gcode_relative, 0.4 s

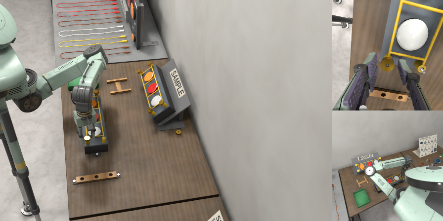R 381 -284 103, 0 1 -100, 99 -15 0, 38. Base. Camera -50 -1414 1423, 43 58 -70, 83 -55 6

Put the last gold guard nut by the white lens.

G91 G1 X16.0 Y-4.3 Z29.4 A0.1 B0.1 C4.1 S37.8
